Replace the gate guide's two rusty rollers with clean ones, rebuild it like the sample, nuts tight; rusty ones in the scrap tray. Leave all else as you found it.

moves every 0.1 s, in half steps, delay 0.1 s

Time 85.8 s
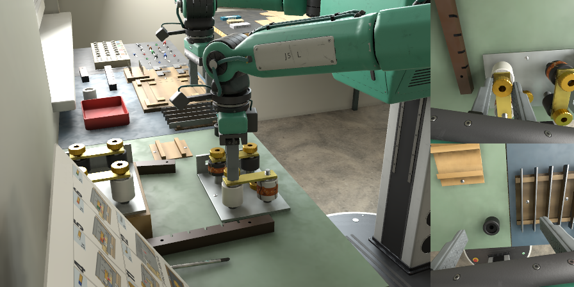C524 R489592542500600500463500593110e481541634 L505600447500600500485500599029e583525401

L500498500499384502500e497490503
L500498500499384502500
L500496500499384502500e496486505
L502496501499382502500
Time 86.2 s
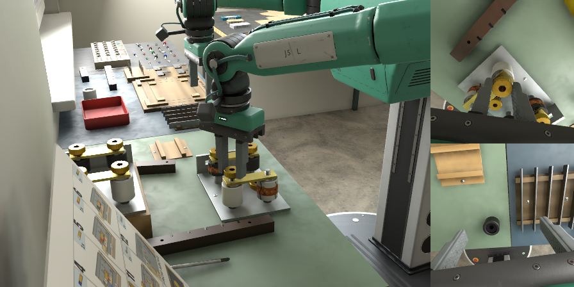C524 R489592542500600500463500593110e481541634 L505600447500600500414500551029e583523402

L502494501499384502500
L502494501500382500500e496486505
L502494501500392500500
L502494501500432500500
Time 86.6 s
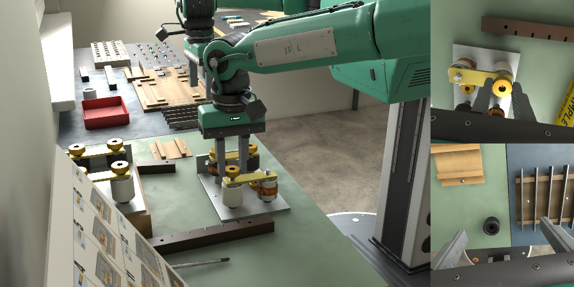C524 R489592542500600500463500593110e481541634 L505600447500600500406500466029e583520403

L502496501499476502500
hold
hold
L501484502
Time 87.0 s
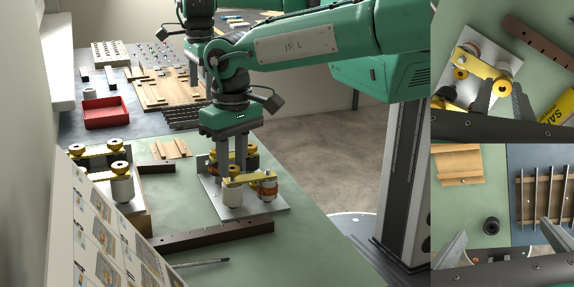C524 R489592542500600500463500593110e481541634 L505599447500600500421499439029e583519403

L501468504500504500500
L497460524500522500500
L490464545501540498500e474482517
L489492557501550498500e460494521
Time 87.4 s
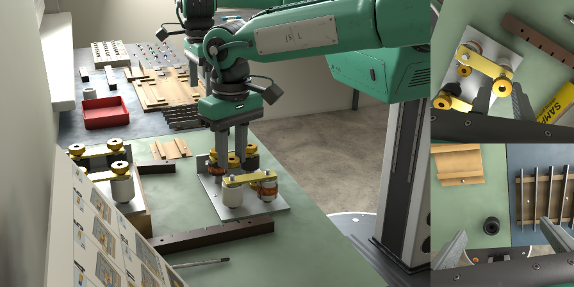C524 R489592542500600500463500593110e481541634 L505594449499600500417499444029e583517403

L487524555500548500500e454510521
L494558534500528500500e463526512
L498578512e474534504
L502582501
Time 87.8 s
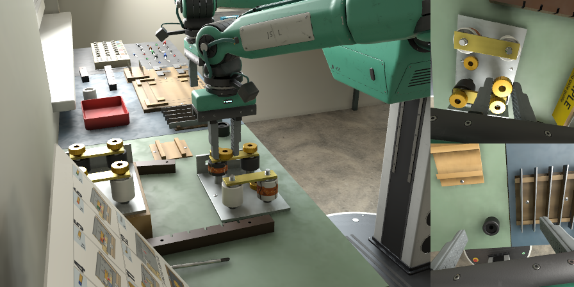C524 R489592542500600500463500593110e481541634 L502599459500600500404500473029e574518407

L502574499
L502552501
L501528502
L502510501
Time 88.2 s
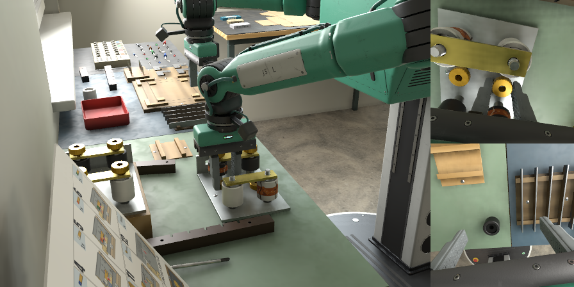C524 R489592542500600500463500593110e481541634 L502615459500600500404500473029e571526407

L502502501
hold
hold
L502498501500500500511
hold
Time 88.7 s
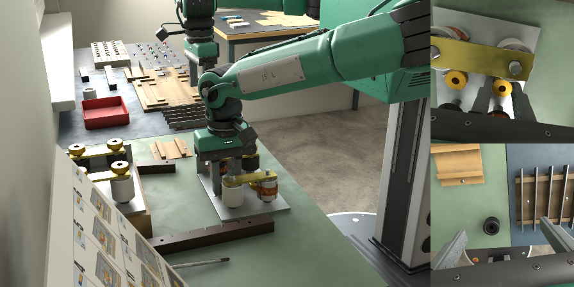C524 R489592542500600500463500593110e481541634 L502616459500600500404500473029e571527407

hold
hold
L502480501
L502450501
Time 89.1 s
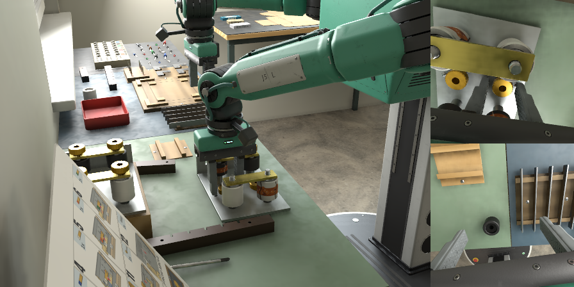C524 R489592542500600500463500593110e481541634 L502616459500600500404500473040e571527407

L502422501e512462502
L502404501e516454503
L507412498500524500500e519466500
L513438491500566500500e521486494
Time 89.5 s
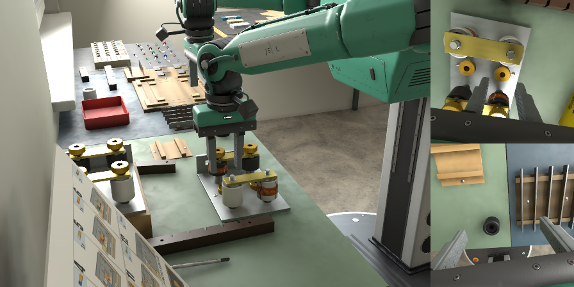C524 R489592542500600500463500593110e481541634 L502601459500600500404500473040e574519407

L520462483500594500500e525500487
L530480476500602500500e533510481
L536492471498604499500e536516478
L537502469498604499500e536522478
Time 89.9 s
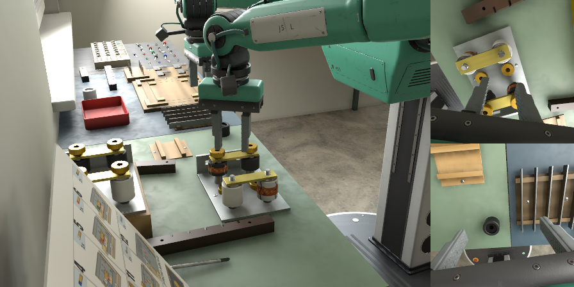C524 R489592542500600500463500593110e481541634 L506592456500600500406500533040e581518404

L531514474500602500500e528522484
L525526480501604498500e521524486
L514536488498582499500
L506546495498538499500
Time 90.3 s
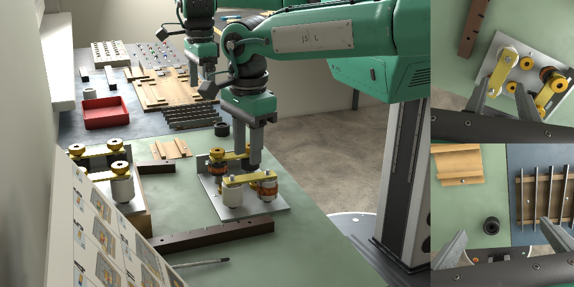C524 R489592542500600500463500593110e481541634 L513595450500600500457500590040e589522399

L502546501
L501532502500500500500
L501516502
hold
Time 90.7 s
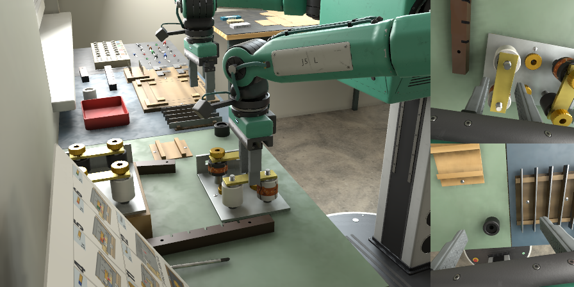C524 R489592542500600500463500593110e481541634 L513604449500600500473500596040e588527399

L502500501
hold
hold
R502498501500500500460 L501498502500500500477
R502498501500500500460
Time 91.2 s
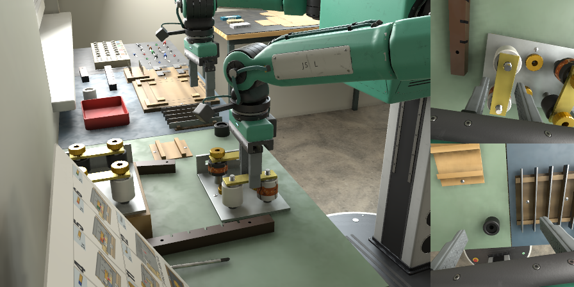C524 R489592542500600500463500593110e481541634 L513605449500600500473500596040e588528399

R501498502500500500460
R501498502500500500472
hold
hold
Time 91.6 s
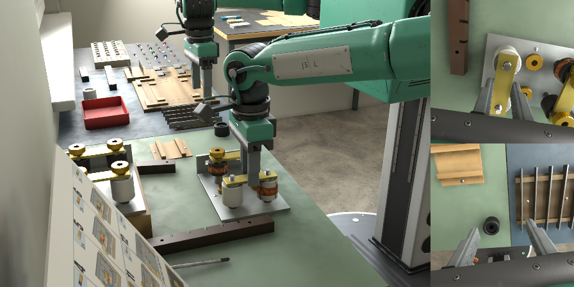C524 R489592542500600500463500593070e481541634 L513605449500600500473500596025e588528399

hold
hold
hold
hold
L502492501
